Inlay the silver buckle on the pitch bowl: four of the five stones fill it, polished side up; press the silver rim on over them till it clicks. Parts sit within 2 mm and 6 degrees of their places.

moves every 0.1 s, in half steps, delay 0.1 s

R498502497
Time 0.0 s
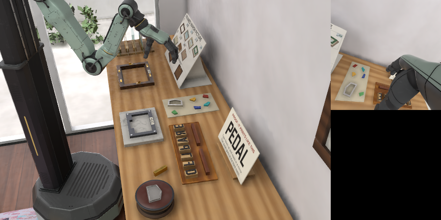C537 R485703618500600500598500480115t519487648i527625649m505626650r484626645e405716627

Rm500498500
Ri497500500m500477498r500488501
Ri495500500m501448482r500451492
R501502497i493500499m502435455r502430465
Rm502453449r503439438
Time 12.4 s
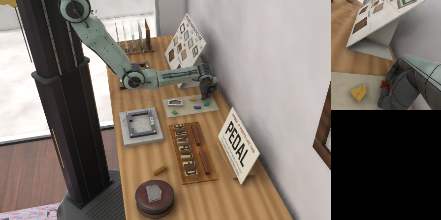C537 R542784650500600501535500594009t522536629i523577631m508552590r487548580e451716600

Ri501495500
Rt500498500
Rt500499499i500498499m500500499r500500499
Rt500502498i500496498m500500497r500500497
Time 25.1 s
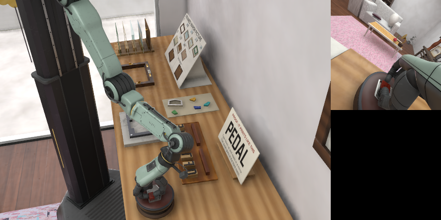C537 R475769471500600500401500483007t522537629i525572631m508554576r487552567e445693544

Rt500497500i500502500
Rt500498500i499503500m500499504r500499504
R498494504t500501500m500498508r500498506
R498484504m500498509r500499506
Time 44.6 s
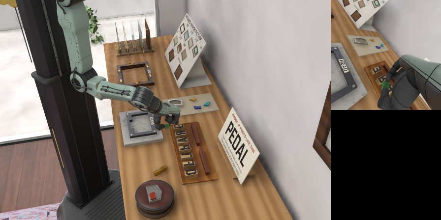C537 R490761560500600501581500558012t522535629i524576631m508554576r486552567e399712592

R489500446497536499500
R489500446498536501500
R489500446498536501500
R491500445498538501500
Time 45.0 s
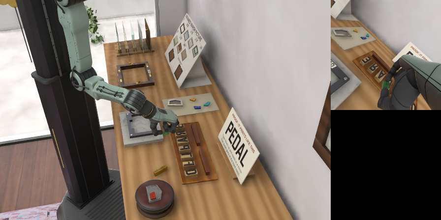C537 R488760548500600501594500534012t522535629i524576631m508554576r486552567e398712594

R491500445498538501500
R488500444497536499500
R489500446497536499500
R489502446498536501500
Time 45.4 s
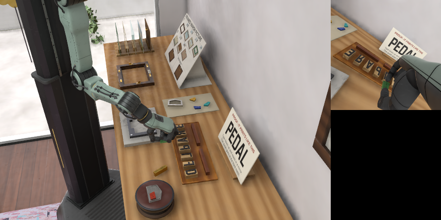C537 R487760536500600501600500506012t522535629i524576631m508554576r486552567e398712595

R491502445498536501500
R491502445497538499500
R491502445497538499500
R489502446498536501500
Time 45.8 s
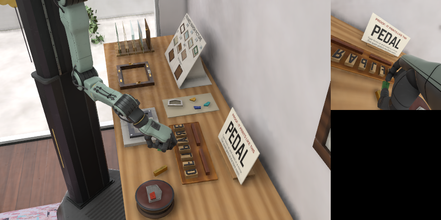C537 R485760523500600501597500477012t522535629i524576631m508554576r486552567e399712594

R489500446498536501500
R491502445498538501500
R491502445497538499500
R491502445497536499500
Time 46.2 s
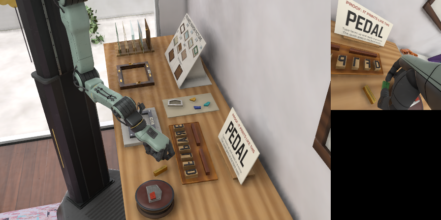C537 R483760511500600501587501451012t522535629i524576631m508554576r486552567e402712592

R489504446498536501500
R489504446498536501500
R491504445498536501500
R491504445498538501500
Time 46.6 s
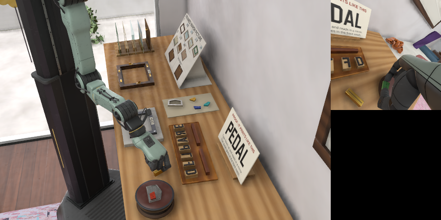C537 R480761498500600501570500429012t522535629i524576631m508554576r486552567e404712588

R492506447498538501500
R492508447498536501500
R492510451498534501500
R494508471498520501500
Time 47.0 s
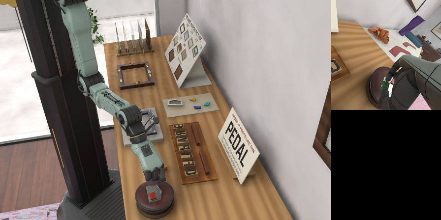C537 R479762486500600501547501412012t522535629i524576631m508554576r486552567e409712582

R498502492498506501500
hold
hold
hold
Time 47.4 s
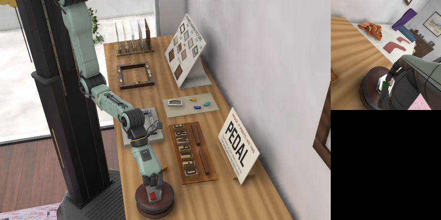C537 R478763482500600501538501408012t522535629i524576631m508554576r486552567e410712579

hold
R498512492500506500500
R496518486500510500500
R497512490500508500500
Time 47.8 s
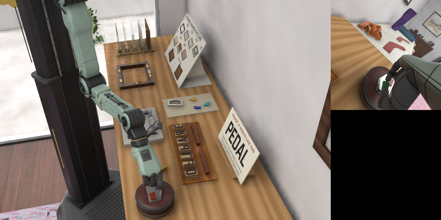C537 R478764481500600500537500407012t522535629i524576631m508554576r486552567e411712579

hold
hold
hold
R498506501499500498500
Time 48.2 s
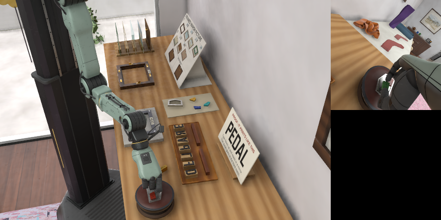C537 R478765480500600500533500406012t522535629i524576631m508554576r486552567e411712578

R497510499t502507497i501494498
R497512499
R498510501
hold
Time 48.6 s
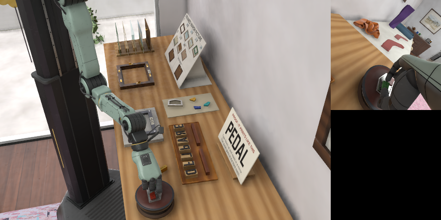C537 R478767479500600500533500406011t523535629i524576631m508554576r486552567e411712578

R500502500
R500504500495502499500
R498506501491500496500
R499504505489500497500
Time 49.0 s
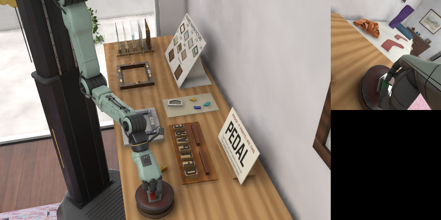C537 R478768479501600498533498406011t524535629i524576631m508554576r486552567e411712579

R499502505489500497500t500506497
R500502504494500497500
R498502501
hold
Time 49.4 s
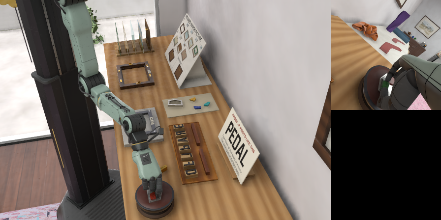C537 R479768479503600492533491406011t524535629i524576631m508554576r486552567e409712582

hold
hold
Rt499504499i500495498
Rt500501499i500498499
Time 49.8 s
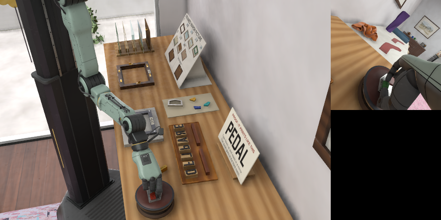C537 R478769479503600492533491406011t524535629i524577631m508554576r486552567e409712582

Rt500499500i500501500
R498502501
Rt500498500i500502500
Rt500498500i500503500m500499505r500498504
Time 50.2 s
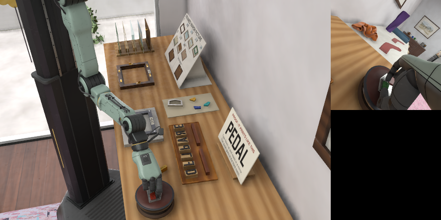C537 R478769479503600492533491406012t523534629i524577631m508554576r486552567e409712582

Rm500498508r500499506
Rt499500500i500501499m500498509r501499506
R498498501m500500507r501499507
R499490503m500501506
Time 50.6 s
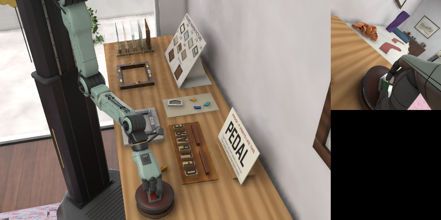C537 R478769479503600492533491406014t523533629i523580631m508552584r486550573e409712582

R500478507r500498505
R509466520500502500500
R521456539500506500500t500502500i500498500m500500501
R534454561501508502500t500501500i500499500
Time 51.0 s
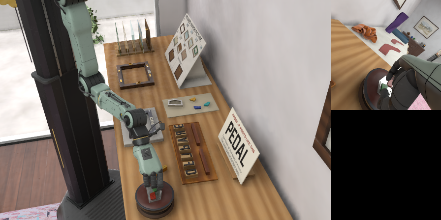C537 R480763482503600492532491406014t522533629i523579630m508553589r487548579e408712582

R546458577499510503500t500503499i500497499m500500499r500500499
R552464588497508499500t500502500i500498500m500500501r500500501
R553470594494504494500t500501500m499500500r500501500
R549478599489502486500t500499501m500500501r500500501
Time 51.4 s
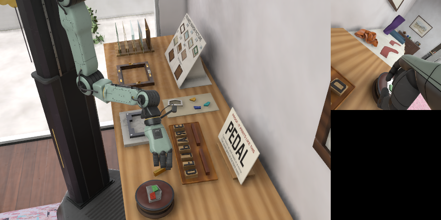C537 R490753499503599489525489404010t523536628i523577630m508552589r487548579e407712586

R547484600484500477500t500499500
R545490604484496472500t500502499i500497499m500500498r500500499
R544494602487492470500t500501500i500500501m499500500r499500500
R544500602490488471500i500501500m500500501r500500501
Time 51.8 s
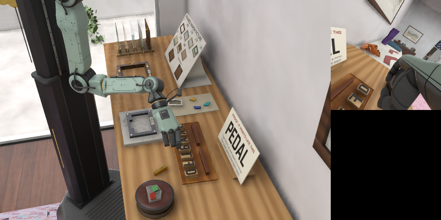C537 R502749520519595477523473406009t523536628i524575630m508552589r487548579e398712590

R544504602494486474500m500500501r500500501
R542508603497484476500
R542512603501482478500
R540514604503482482500
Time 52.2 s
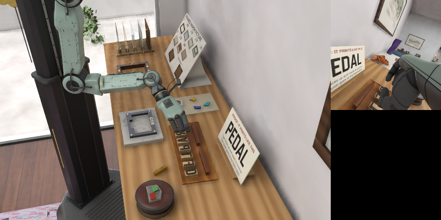C537 R512749542539589475526464410010t522536629i524577630m508552590r486548580e390711589

R539516605504480486500
R538520603505478492500
R538520603508478498500
R536522604508478502500
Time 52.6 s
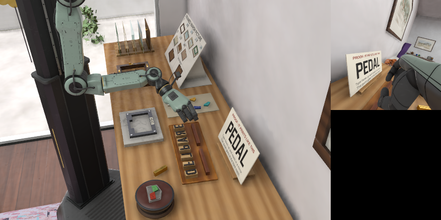C537 R521752564550585483535463414010t522536629i524577630m508552589r486548580e391711586

R536524604507478508500
R536524604507478512500
R534526605507478517500
R533526603506478522500
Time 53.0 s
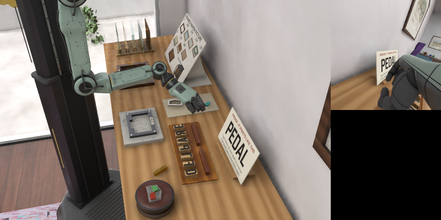C537 R529757587546589494550469419010t522536629i524577630m508552589r486548580e400712586

R533528603504478526500
R533530603503478528500
R533532603500478532500
R530536598499480533500
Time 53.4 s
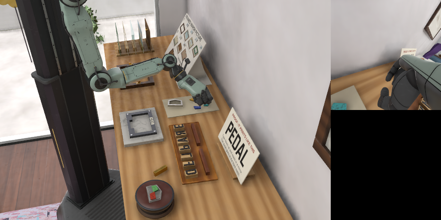C537 R536763609528596502566482428010t522536629i524577630m508552589r486548580e414712592

R529540592498482532500
R524540576497486527500
R517540557497490523500
R509536534497494515500
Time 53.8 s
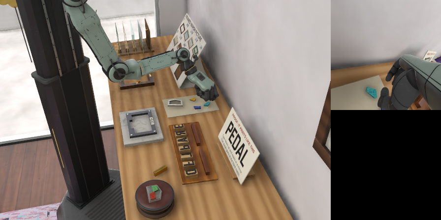C537 R541772628506600501577496436010t522536629i524577630m508552589r486548580e432707603

R503528517500496507500
R499516505
R497504502501500502500
hold
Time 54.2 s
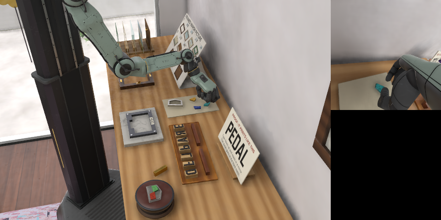C537 R542777631500600500579500438010t522536629i524577630m508552589r486548580e439705607

hold
R498512501
R498522501
R498524501
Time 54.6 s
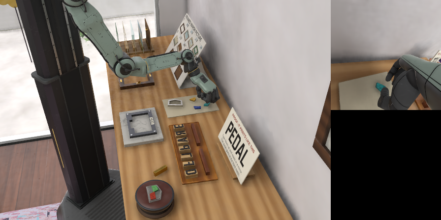C537 R542779631500600500578500438010t522536629i524577630m508552589r486548580e439704607

R498522501
R498518501
R498512501
R498506501
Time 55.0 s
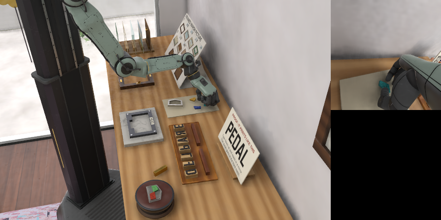C537 R542783631500600500578500438010t522536629i524577630m508552589r486548580e440704608

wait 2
Rt500502500i500499500
Rt500505500i501495500
hold
Ri501495500
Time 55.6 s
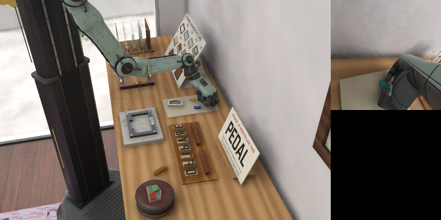C537 R542783631500600500578500438008t522538629i524576630m508552589r486548580e441704608

Rt500497500i499500500
Rt500499499i500498499m500500499r500500499
Rt500502498i500496498m500500496r500500496
Rt500506497i501494497
